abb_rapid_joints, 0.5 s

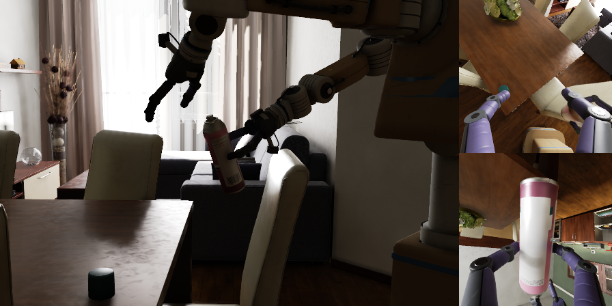R joints 84 -12 -120 62 -1 1 2, 451 226 1068, 23 84 -49, -97 22 -8, 49, tips 0 -32 145, 0 33 146. L joints 93 75 -78 123 -67 -17 -124, 464 381 1172, 66 -12 -74, 11 -96 25, 88, tips 0 53 146, 0 -52 146. Torso joints 638. Camera -361 1024 1224, 70 -70 -14, -71 -71 1
T_ROB_R: MoveAbsJ [83.8,-11.8,-119.6,62.0,-0.9,1.1,2.5], vmax, fine, tool0;
T_ROB_R: g_MoveTo 49.1;
T_ROB_R: Set_thumb [0.0,-32.3,145.4];
T_ROB_R: Set_index [0.0,33.4,146.2];
T_ROB_L: MoveAbsJ [92.6,75.3,-78.0,123.0,-67.4,-17.3,-124.2], vmax, fine, tool0;
T_ROB_L: g_MoveTo 88.0;
T_ROB_L: Set_thumb [0.0,52.6,146.0];
T_ROB_L: Set_index [0.0,-52.0,146.3];
Set_torso [638.3];

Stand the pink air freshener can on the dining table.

T_ROB_R: MoveAbsJ [83.9,-11.8,-119.5,62.0,-1.0,1.1,2.6], vmax, fine, tool0;
T_ROB_R: g_MoveTo 34.3;
T_ROB_R: Set_thumb [0.0,2.4,131.4];
T_ROB_R: Set_index [0.0,-16.3,122.2];
T_ROB_L: MoveAbsJ [95.8,76.1,-80.4,135.7,-60.6,-13.0,-115.3], vmax, fine, tool0;
T_ROB_L: g_MoveTo 88.1;
T_ROB_L: Set_thumb [0.0,52.7,146.0];
T_ROB_L: Set_index [0.0,-52.2,146.2];
